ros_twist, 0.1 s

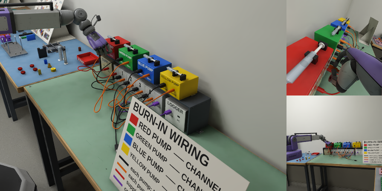R 796 148 959, 29 19 -94, 44 -90 -5, 0, tips 18 37 104, 21 56 103, 7 33 71, -8 29 64, -17 31 57. Base. Camera 730 -1240 1530, 15 85 -51, 98 -18 -1

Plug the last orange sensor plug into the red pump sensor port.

twist: {linear: {x: 0.012, y: 0.006, z: 0.004}, angular: {x: 0.11, y: -0.06, z: -0.11}}
gripper: {position: 0.000}
thumb: {thumb_x: 0.003, thumb_y: 0.032, thumb_z: -0.029}
index: {index_x: 0.000, index_y: -0.014, index_z: -0.016}
middle: {middle_x: 0.000, middle_y: 0.000, middle_z: 0.000}
ring: {ring_x: 0.000, ring_y: 0.000, ring_z: 0.000}
little: {little_x: 0.000, little_y: 0.000, little_z: 0.000}
cmd_vel: {linear: {x: 0.000, y: 0.000}, angular: {z: 0.00}}
